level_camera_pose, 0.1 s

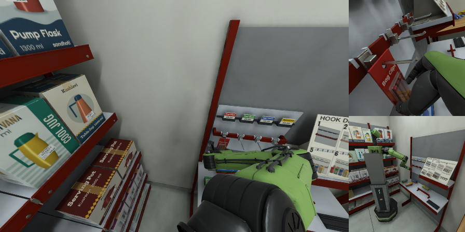R 303 621 452, 13 60 79, 99 1 -17, 26, tips 15 18 124, 15 73 125, 6 44 68, -10 41 60. Base. Head -44 38. Camera 925, 0 62 79, 100 0 0
R576655363513560579599501483026t500500500i500500500m500500500r500500500 B500500500 E500500

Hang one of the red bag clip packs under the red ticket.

R576656363513560579599501483011t500504500i500497500
